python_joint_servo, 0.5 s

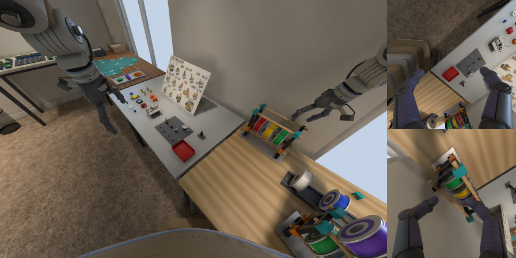R joints 112 48 -115 64 -73 20 16, 510 -446 1022, 24 13 -96, -6 99 12, 52, tips 0 -35 146, 0 34 146. L joints 136 32 -121 105 -72 26 -14, 421 267 1108, 17 0 -99, 98 12 17, 115, tips 0 66 146, 0 -65 146. Torso joints 531. Base. Camera 99 1 1399, 67 2 -74, 3 -100 0
right.servo_j([1.963, 0.837, -2.006, 1.117, -1.265, 0.352, 0.276])
right.gripper.move(0.052)
right.move_thumb(0.000, -0.035, 0.146)
right.move_index(0.000, 0.034, 0.146)
left.servo_j([2.380, 0.563, -2.104, 1.834, -1.262, 0.452, -0.252])
left.gripper.move(0.115)
left.move_thumb(0.000, 0.066, 0.146)
left.move_index(0.000, -0.065, 0.146)
torso.move(0.531)
base.move(0.000, 0.000, 0.000)

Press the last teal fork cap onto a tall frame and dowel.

right.servo_j([1.964, 1.121, -2.026, 1.258, -1.336, 0.180, 0.581])
right.move_index(0.000, 0.034, 0.147)
left.servo_j([2.380, 0.562, -2.105, 1.831, -1.263, 0.453, -0.253])
left.move_thumb(0.000, 0.067, 0.147)
left.move_index(0.000, -0.066, 0.146)
